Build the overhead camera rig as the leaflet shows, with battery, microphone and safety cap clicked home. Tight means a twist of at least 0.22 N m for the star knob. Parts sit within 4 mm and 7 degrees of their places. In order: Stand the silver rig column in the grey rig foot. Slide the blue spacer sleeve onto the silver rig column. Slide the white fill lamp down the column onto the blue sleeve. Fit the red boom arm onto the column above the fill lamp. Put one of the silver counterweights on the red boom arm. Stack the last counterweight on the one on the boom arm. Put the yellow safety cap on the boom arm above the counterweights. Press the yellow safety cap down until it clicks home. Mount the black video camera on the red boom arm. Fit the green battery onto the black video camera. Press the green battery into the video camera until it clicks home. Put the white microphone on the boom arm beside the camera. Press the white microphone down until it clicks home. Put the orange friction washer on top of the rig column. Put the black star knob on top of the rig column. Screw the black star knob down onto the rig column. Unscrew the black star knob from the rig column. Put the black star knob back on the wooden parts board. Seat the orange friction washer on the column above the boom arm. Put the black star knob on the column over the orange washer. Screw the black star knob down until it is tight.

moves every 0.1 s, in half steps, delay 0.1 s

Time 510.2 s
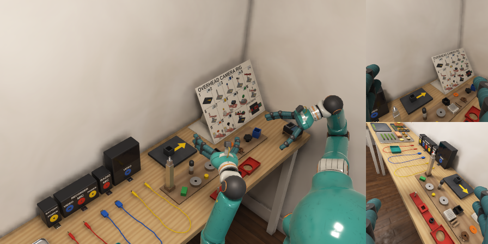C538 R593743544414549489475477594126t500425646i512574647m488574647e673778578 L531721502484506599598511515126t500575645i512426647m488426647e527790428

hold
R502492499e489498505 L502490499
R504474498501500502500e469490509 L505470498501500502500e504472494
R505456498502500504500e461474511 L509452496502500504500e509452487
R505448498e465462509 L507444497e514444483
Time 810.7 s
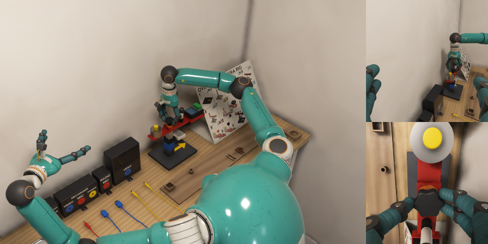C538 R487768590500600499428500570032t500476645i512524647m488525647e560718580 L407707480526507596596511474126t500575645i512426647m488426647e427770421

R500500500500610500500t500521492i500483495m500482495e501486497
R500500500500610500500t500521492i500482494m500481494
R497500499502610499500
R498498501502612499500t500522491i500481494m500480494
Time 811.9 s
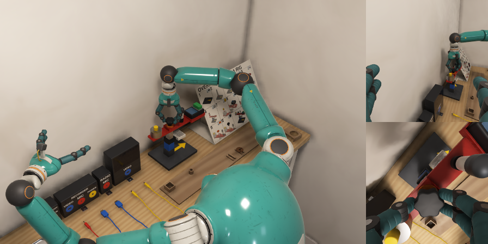C538 R486768590499600499599501490030t500477645i512524647m488524647e560712578 L407707480526507596596511474126t500575645i512426647m488426647e427770421

R500500500500612500500t500526488i500477491m500476491
R500498500502610499500t500527488
R502498499502610499500i500476491
R502498499502612499500
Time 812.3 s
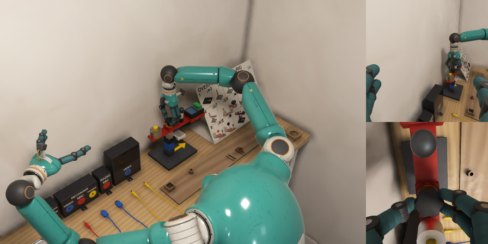C538 R486768591499600499568500426030t500477645i512523647m488524646e560709577 L407707480526507596596511474126t500575645i512426647m488426647e427770421

R503498501500612500500
R503498501500610500500
R503498501502610499500e498480490
R502498499502610499500
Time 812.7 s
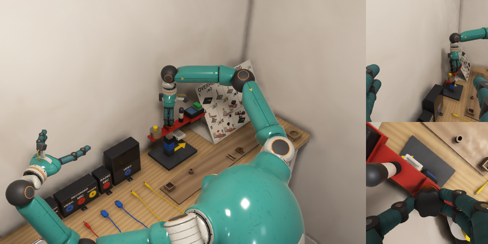C538 R486768591499600499491499400030t500477645i512523647m488524646e560707576 L407707480526506596596511474126t500575645i512426647m488426647e427770421

R502498499502612499500
R502498499502612499500
R503498501502610499500
R503500501502576499500
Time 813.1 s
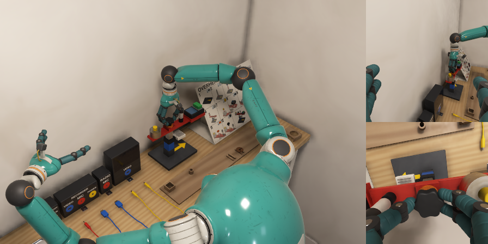C538 R486768590499600499415498447029t500477645i512522647m488524646e560703574 L407707480526506596596511474126t500575645i512426647m488426647e427770421

R503500503499532498500
hold
hold
Rt500517494i500487496m500484496
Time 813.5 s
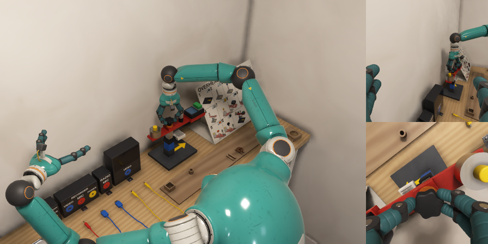C538 R486768590499600499403499477029t500477645i512521646m488525646e559702573 L407707479526506596596511474126t500575645i512426647m488426647e427770421

Rt500503499i500498499m500497499
Rt500499500i500501500m500501500
Rt500497500i500502500m500502500
Rt500497500i500503500m500502500
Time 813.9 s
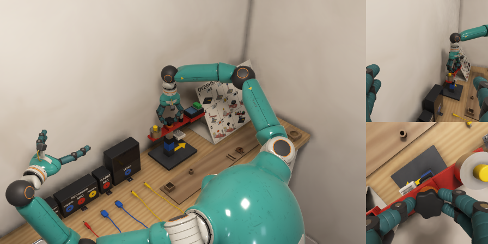C538 R487768590499600499402499478033t500475645i512523647m488527647e559702573 L407707480526506596596511474126t500575645i512426647m488426647e427770421

Rt500494500i500508500m500505500
Rt500492500i500511499m500508499
Rt500493500i500510499m500505499
Ri500504500m500502500
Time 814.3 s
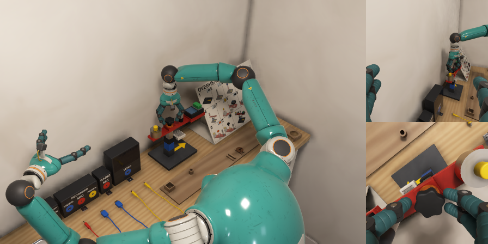C538 R487768590499600499402499478047t500468645i512532646m488533646e559702573 L407708480526507596596511474126t500575645i512426647m488426647e427770421

hold
hold
Ri500499500
Rt500499501
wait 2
R500474500
R500448500t500496500i500504500m500504500
R503430497503492501500t500488500i500512500m500512500
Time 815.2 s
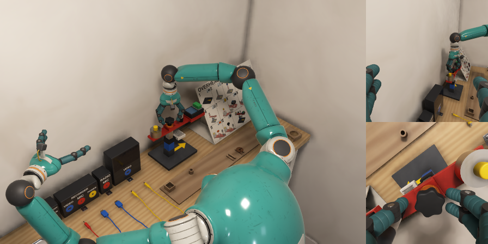C538 R487766590499600499402499478052t500465646i512534647m488534647e559702573 L407708480526507596596511474126t500575645i512426647m488426647e427770421

R509428491507482501500t500482500i500518500m500518500
R519444483512468501500m500515500e529462487
R527468477513454501500
R531480475515448500500
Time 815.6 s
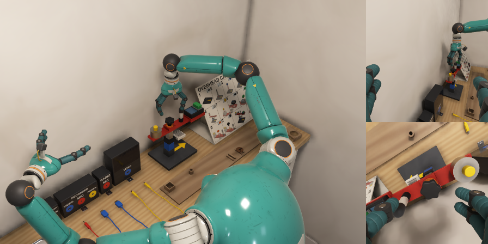C538 R488753589498600503405499469079t500451646i512548647m488547647e563695570 L407707480526506596596511474126t500575645i512426647m488426647e427770421

R528482474516448502500
R528482474516448502500
R530482473515448500500
R530482473515448500500
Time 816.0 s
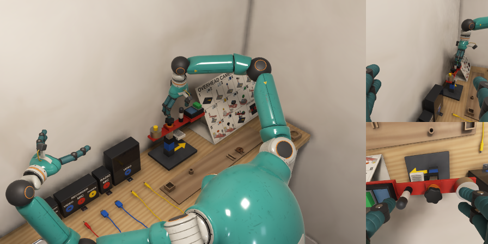C538 R495748584494599514424504436089t500446646i512552647m488553647e574691570 L407707480526506596596511474126t500575645i512426647m488426647e427770421

R530484473516448502500
R530482473516448502500
R531482475515450500500
R531482475515450500500e550496495
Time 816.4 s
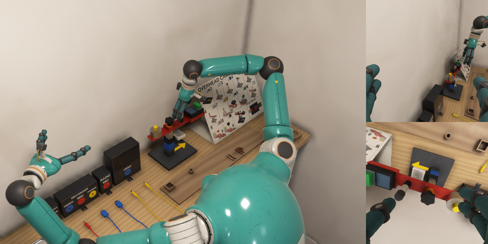C538 R502744577485596524459516410089t500446646i512552647m488553647e585690570 L407707480526506596596511474126t500575645i512426647m488426647e427770421

R530484473515448500500
R531484475513448501500
R528486479513452501500
R521488484512462501500
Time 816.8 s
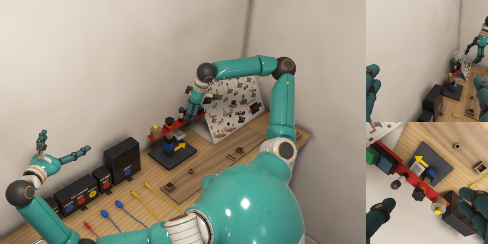C538 R508740573475593527491526404089t500446646i512552647m488553647e597690570 L407707479526506596596511474126t500575645i512426647m488426647e427770421

R516492486507474501500
R507496492504486500500
R501498497502496499500
hold
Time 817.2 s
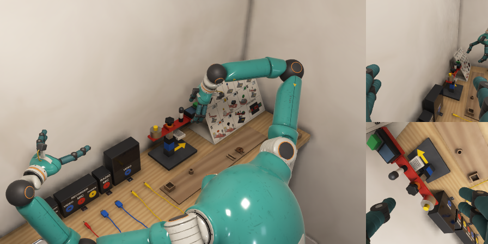C538 R512738569467590527516534407089t500446646i512552647m488553647e603692570 L407707480526507596596511474126t500575645i512426647m488426647e427770421

hold
hold
hold
hold
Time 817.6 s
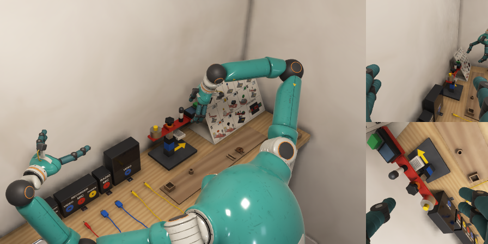C538 R512738569467590528516534407089t500446646i512552647m488553647e603692570 L407707480526507596596511474126t500575645i512426647m488426647e427770421

hold
hold
hold
hold
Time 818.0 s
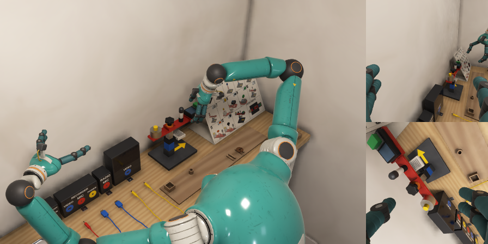C538 R512738569468590527516534407089t500446646i512552647m488553647e603692570 L407707480526507596596511474126t500575645i512426647m488426647e427770421

hold
hold
hold
hold
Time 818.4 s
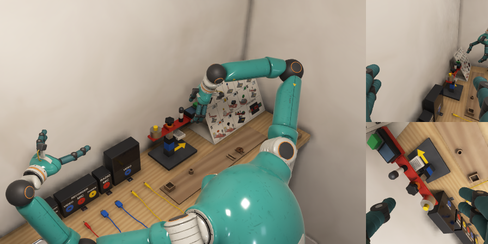C538 R512738569468590527515534407089t500446646i512552647m488553647e603692570 L407707480526507596596511474126t500575645i512426647m488426647e427770421

done
